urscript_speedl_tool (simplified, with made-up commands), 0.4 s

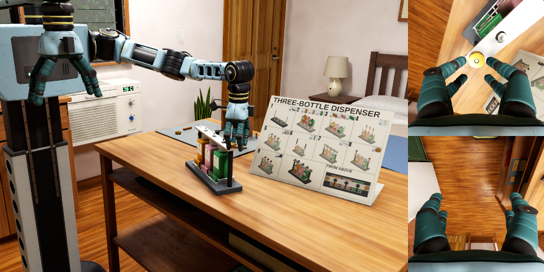R -299 165 805, 0 100 0, 74 0 67, 112, tips 19 -66 131, 19 66 131, -19 66 131, -19 -66 131. L 105 378 1102, 0 100 0, 34 0 94, 33, tips 18 25 131, 19 -25 131, -19 -25 131, -19 24 131. Base. Camera 548, 0 31 95, 100 -1 0

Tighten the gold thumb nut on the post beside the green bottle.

right: speedl(in_tool([0.000, 0.000, 0.000, 0.00, 0.00, 0.00]), a=5)
right: rq_move(0)
right: set_thumb([0.000, 0.000, 0.000])
right: set_index([0.000, 0.000, 0.000])
right: set_middle([0.000, 0.000, 0.000])
right: set_ring([0.000, 0.000, 0.000])
left: speedl(in_tool([0.000, -0.002, 0.001, 0.00, 0.00, 0.04]), a=5)
left: rq_move(195)
left: set_thumb([0.000, -0.012, 0.000])
left: set_index([0.000, 0.015, 0.000])
left: set_middle([0.000, 0.013, 0.000])
left: set_ring([0.000, -0.013, 0.000])
set_base([0.000, 0.000, 0.000])
